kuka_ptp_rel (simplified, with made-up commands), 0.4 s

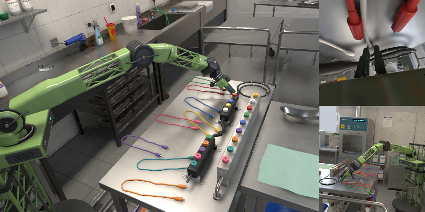R joints -9 75 45 -47 37 75, 1277 97 11, 55 -35 -76, 54 84 0, 13. Torso joints 774. Base. Camera 565 -1116 829, 16 83 -53, 96 -26 -12

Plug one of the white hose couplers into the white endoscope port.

PTP_REL {A1 -0.13, A2 -0.70, A3 0.92, A4 -0.27, A5 -0.08, A6 0.42}
GRIP(0.0)
